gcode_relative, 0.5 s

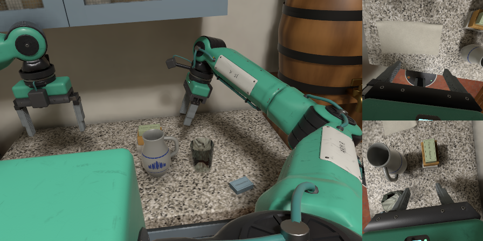R 719 -250 126, -1 36 -93, 100 5 1, 66. L 585 77 201, 0 0 -100, 0 -100 0, 110. Camera 3 -183 527, 86 -6 -50, -10 -99 -5

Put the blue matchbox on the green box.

T1 G91 G1 X-68.9 Y-90.3 Z-10.3 A5.2 B0.8 C8.0 S65.7
T2 G91 G1 X0.1 Y-0.5 Z0.0
